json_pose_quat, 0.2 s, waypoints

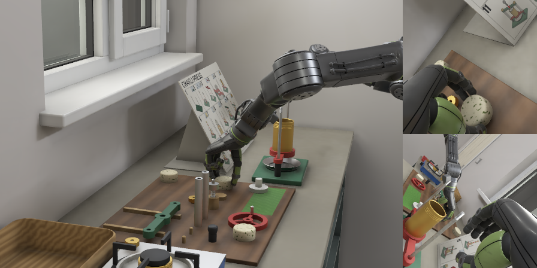R 549 -78 207, 11 58 -81, -15 81 56, 30, tips 15 25 124, 21 69 126, 4 69 125, -12 70 122, -28 72 109. L 529 289 38, 0 1 -100, -100 6 0, 45, tips 15 -16 124, 24 -76 126, 6 -75 126, -10 -40 66, -21 -39 59. Base. Camera -394 1657 588, 57 -78 -25, -80 -60 2
{"right": {"position": [0.549, -0.078, 0.207], "rotation": [0.077, -0.053, 0.949, 0.302], "gripper": 0.030, "thumb": [0.015, 0.025, 0.124], "index": [0.021, 0.069, 0.126], "middle": [0.004, 0.069, 0.125], "ring": [-0.012, 0.070, 0.122], "little": [-0.028, 0.072, 0.109]}, "left": {"position": [0.529, 0.289, 0.038], "rotation": [0.004, -0.687, 0.727, 0.001], "gripper": 0.045, "thumb": [0.015, -0.016, 0.124], "index": [0.024, -0.076, 0.126], "middle": [0.006, -0.075, 0.126], "ring": [-0.010, -0.040, 0.066], "little": [-0.021, -0.039, 0.059]}, "base": [0.000, 0.000, 0.000]}

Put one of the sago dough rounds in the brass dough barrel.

{"right": {"rotation": [0.077, -0.053, 0.949, 0.303], "middle": [0.004, 0.070, 0.125]}, "left": {"position": [0.530, 0.289, 0.052], "gripper": 0.040, "thumb": [0.015, -0.019, 0.124], "index": [0.024, -0.075, 0.126], "middle": [0.006, -0.073, 0.125], "ring": [-0.010, -0.041, 0.064], "little": [-0.021, -0.039, 0.058]}}
